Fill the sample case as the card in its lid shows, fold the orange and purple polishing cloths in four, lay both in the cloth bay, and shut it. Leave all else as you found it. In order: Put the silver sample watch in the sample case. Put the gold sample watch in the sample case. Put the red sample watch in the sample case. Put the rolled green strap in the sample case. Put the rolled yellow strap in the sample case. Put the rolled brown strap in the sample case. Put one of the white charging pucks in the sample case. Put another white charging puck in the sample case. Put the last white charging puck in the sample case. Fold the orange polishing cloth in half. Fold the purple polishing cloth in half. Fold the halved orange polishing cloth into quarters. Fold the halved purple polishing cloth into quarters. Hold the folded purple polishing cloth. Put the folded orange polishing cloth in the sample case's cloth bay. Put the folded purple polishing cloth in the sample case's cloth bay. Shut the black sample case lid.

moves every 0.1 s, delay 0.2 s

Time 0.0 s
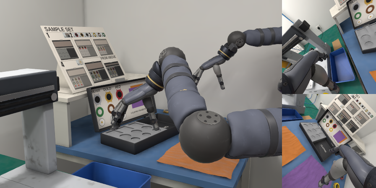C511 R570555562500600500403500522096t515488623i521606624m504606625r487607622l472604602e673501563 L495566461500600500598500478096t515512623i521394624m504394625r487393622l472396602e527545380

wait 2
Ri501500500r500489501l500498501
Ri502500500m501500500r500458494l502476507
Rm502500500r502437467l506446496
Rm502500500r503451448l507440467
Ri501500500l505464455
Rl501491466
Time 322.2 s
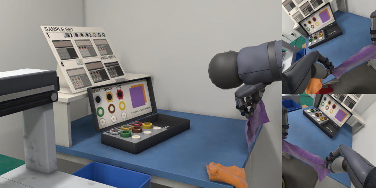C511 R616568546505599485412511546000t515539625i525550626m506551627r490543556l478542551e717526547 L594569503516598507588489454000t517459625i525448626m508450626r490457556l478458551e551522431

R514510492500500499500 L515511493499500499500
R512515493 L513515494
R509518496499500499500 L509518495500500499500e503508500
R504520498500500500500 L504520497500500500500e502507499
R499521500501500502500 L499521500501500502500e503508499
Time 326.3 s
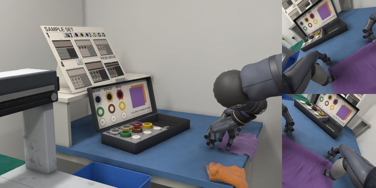C511 R594603557489599494411493546051t515513625i525581626m506577626r490541562l479540556e700543541 L572603514500599516588507454050t515485625i524419626m507421626r490460563l478461556e554533429

Rr500500502l500500502 L502501499r500500502l500500502
R501500499r500500502 L502501499l500500502
Rl500500501 L502500499t500503500
R501500499r500499501 L503500498
Rt499500500r500499501l501499501
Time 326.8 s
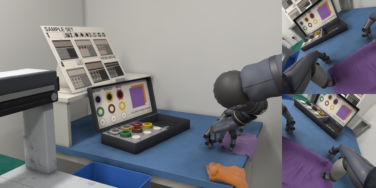C511 R595603557489599494411493546057t515511624i524583625m506583625r490541565l478540559e701543541 L573603514500599515588507454057t515489624i523417625m506417626r490459566l478461559e554533429

R502499500 L502500499
R502499500 L503500499
R502500499 L504500498t499501500
L503500498t499500501
R501500499t501500500 L502500499
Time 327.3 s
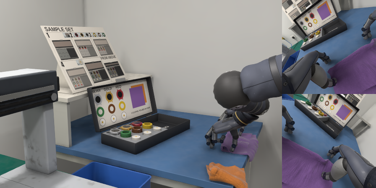C511 R595603557489599494411493546057t514511624i524583625m506583625r490540566l479539560e701543541 L574603513500599515588507454059t515491624i523417625m506417626r490459566l478461560e554534428

L502500499
R501500499 L503501498
L503501498
R502499499
L502501499
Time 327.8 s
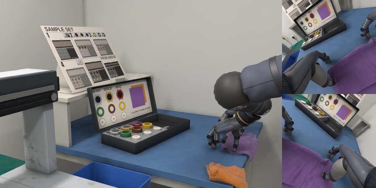C511 R596603556489599494411493546057t515511624i524583625m506583625r490540566l479539560e702543541 L575603512500599515588507454057t515489625i523417625m506417626r490459566l478461560e555534428

hold
L502501500
hold
hold
R500500500
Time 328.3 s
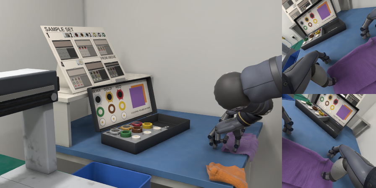C511 R596603556489599494411493546057t515511624i524583625m506583625r490540566l479539560e702543541 L576603512501599515588507454057t515489625i523417625m506417626r490459566l478461560e555534428

Lt500503499
hold
R500499500t500499500i500501500m500501500
R500494500500500501500 L500500500
R501489500501500502500t500498500i500502500m500501500
R502487499502501503500
R502487499502500503500m500501500
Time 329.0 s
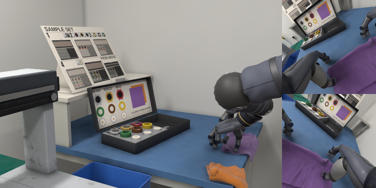C511 R596601556488599494412492546059t515510624i524584625m506584625r490540566l479539560e703543542 L576603512501599515588507454058t515490624i523417625m506417626r490459566l478461560e555534428

R503488499502500504500
R503489499502500506500 Lt501501501
R506491498503500506500e514498500 Lt501500501
R507491498504500506500t500499500i500501500m500501500e516498499
R508493497504500507500e517500497
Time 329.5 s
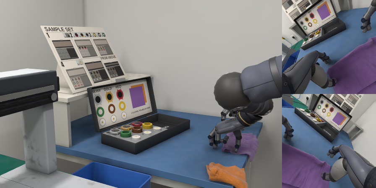C511 R598594556479598499413482546060t515509624i524585625m506585625r490540566l479539560e709542542 L576603512500599515588507454059t515490624i523417625m506417626r490459566l478461560e555534428

R508494496503500508500e517503495 Lt501500500
R508496495503500507500
R509498494504500507500
R509499494505500508500 Lt501500500
R510499492505501508500
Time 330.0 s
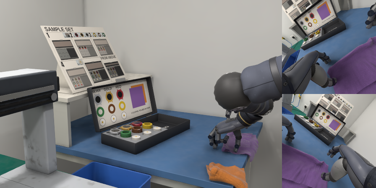C511 R602591553467594506416468544062t515508624i524585625m506585625r490540566l479539560e718543539 L576603512501599515588507454058t515490625i523417625m506417626r490459566l478461560e555534428

R510499489505501508500 Lt501499500
R511499488505500508500t500499500i500501500m500501500
R510500487505500507500
R510500487505501507500 Lt500499500
R510501485505500508500
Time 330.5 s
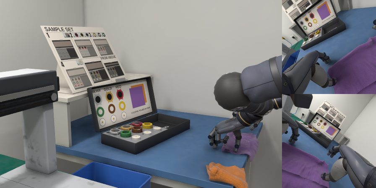C511 R607591548454587515422452541063t515508624i524586625m506586625r490540566l479539560e728550530 L576603512501599515588507454058t515490625i523417625m506417626r490459566l478461560e555534428

R511501485505500508500
R510502484505501507500
R510503482505502507500
R511507480505502506500
R511509478505501506500
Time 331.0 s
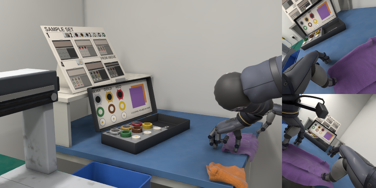C511 R612591540443579523430438537064t515508624i524586625m506586625r490540566l479539560e736561514 L576603512501599515588507454058t515490624i523417625m506417626r490459566l478461560e555534428

R510511478505501506500
R508512479505502505500
R506513481504502505500
R503513484504502505500 Lt500499500
R501514488503501504500
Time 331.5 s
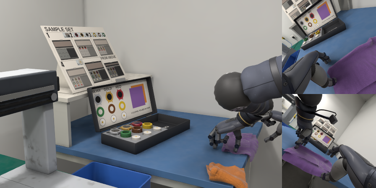C511 R616596529436570531438429533064t515508624i524586625m506586625r490540566l479539560e738572484 L576603512500599515588507454058t515490624i523417625m506417626r490459566l478461560e555534428

R499514490502500503500
R498515493501500502500
R498515494501500501500e480505467
R497514496501500501500e479504472
R497513497e482503479
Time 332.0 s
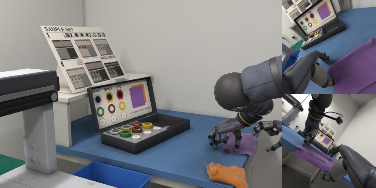C511 R616604524433565535442424530064t515508624i524586625m506586625r490540566l479539560e729577461 L576603512500599515588507454058t515489624i523417625m506417626r490459566l478461560e555534428

R498508498500500501500e489502489
Re496500497
hold
hold
hold
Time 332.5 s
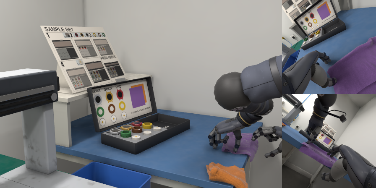C511 R615607523432564535443424530064t515508624i524586625m506586625r490540566l479539560e724578455 L576603512500599515588507454058t515489624i523417625m506417626r490459566l478461560e555534428

R495500503
R490500505 Lt500499499
R487502507
R486503507
R486502507
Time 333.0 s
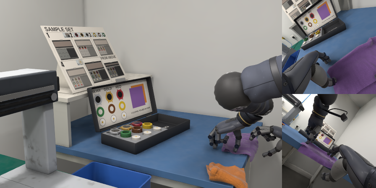C511 R612608525432565535443424530064t515508624i524586625m506586625r490540566l479539560e722579458 L576603512500599515588507454057t515489624i523417625m506417626r490459566l478461560e555534428

R487503506 Lt500500501
R491504504
R494505503
R497506502
R498506501
